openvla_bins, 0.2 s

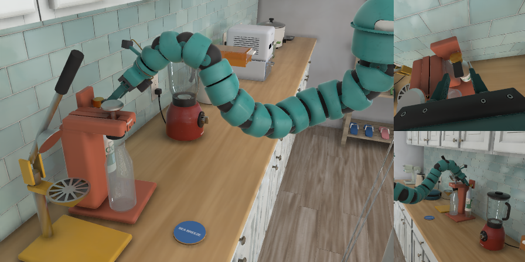R -237 -102 1037, -70 57 44, 25 -39 89, 46. Camera 712, 0 -89 -45

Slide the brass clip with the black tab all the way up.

116 136 133 128 126 128 106
